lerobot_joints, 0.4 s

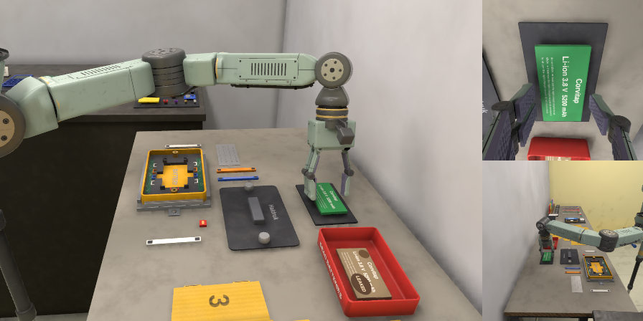R joints -39 94 85 67 75 89 61, 859 -4 41, 0 -26 -97, 100 0 0, 64. Torso joints 615. Base. Camera 566 -630 459, 14 87 -47, 99 -14 3
{"j1.pos": -39.0, "j2.pos": 93.7, "j3.pos": 85.1, "j4.pos": 66.9, "j5.pos": 75.1, "j6.pos": 88.9, "j7.pos": 61.3, "grip.pos": 53, "t1.pos": 615.3, "forward.pos": 0.0, "left.pos": 0.0, "turn_left.pos": 0.0}

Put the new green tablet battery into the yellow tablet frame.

{"j1.pos": -39.0, "j2.pos": 93.4, "j3.pos": 85.4, "j4.pos": 67.0, "j5.pos": 75.3, "j6.pos": 88.5, "j7.pos": 61.4, "grip.pos": 53, "t1.pos": 615.3, "forward.pos": 0.0, "left.pos": -0.1, "turn_left.pos": 0.0}
